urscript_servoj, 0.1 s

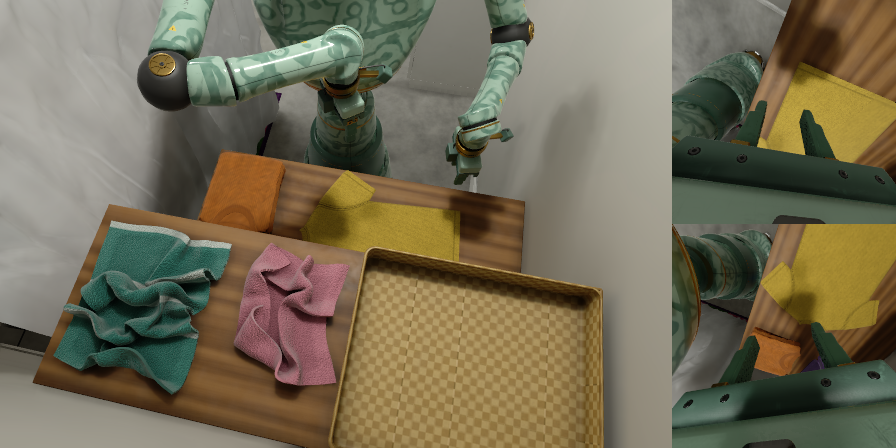R joints 88 21 -99 126 -130 101 -33, 277 -42 381, 0 0 -100, 95 31 0, 67. L joints 7 30 -27 110 73 -125 -19, 332 240 191, 0 0 -100, 99 -11 0, 43. Torso joints 545. Base. Camera 838 -103 1202, -37 2 -93, 12 99 -3
servoj([1.5302, 0.3624, -1.7261, 2.2007, -2.2657, 1.7581, -0.5769]) # right
rq_move(99) # right
servoj([0.1287, 0.5150, -0.4710, 1.9152, 1.2825, -2.1845, -0.3361]) # left
rq_move(155) # left
set_torso([0.545])
set_base([0.000, 0.000, 0.0000])

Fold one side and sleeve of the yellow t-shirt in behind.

servoj([1.4603, 0.3402, -1.7483, 2.1891, -2.3448, 1.7613, -0.4016]) # right
rq_move(104) # right
servoj([0.1453, 0.5200, -0.4709, 1.9085, 1.2939, -2.1880, -0.3602]) # left
rq_move(157) # left
set_base([0.000, 0.000, 0.0003])
